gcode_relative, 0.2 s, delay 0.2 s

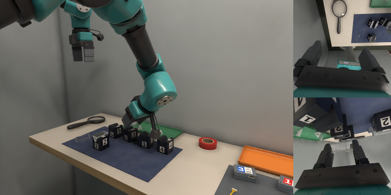R 686 4 81, 0 72 -69, -100 1 1, 49. L 642 273 298, 0 0 -100, 0 -100 0, 94. Camera 270 -516 316, 67 71 -22, 73 -68 0

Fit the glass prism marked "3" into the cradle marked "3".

T1 G91 G1 X0.3 Y-0.2 Z-11.6 A0.0 B0.0 C0.0 S44.0
T2 G91 G1 X0.1 Y-0.1 Z0.0
